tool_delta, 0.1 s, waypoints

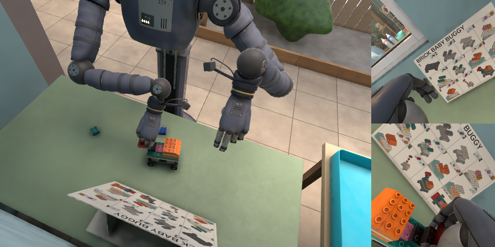R -78 759 452, -15 99 2, -18 -1 -98, 16, tips 16 24 124, 16 64 125, 7 45 63, -10 43 56, -22 42 51. L 148 550 357, 0 100 0, 28 0 96, 44, tips 15 -17 124, 23 -76 125, 6 -76 125, -10 -40 66, -22 -39 60. Base. Camera 883, 6 81 59, 100 -8 0

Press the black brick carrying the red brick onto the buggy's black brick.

R501500507500500500485t502528491i504474489m500499500r500499500l500500500 L501500500501500500500t500500500m500500500l500500499 B500500500
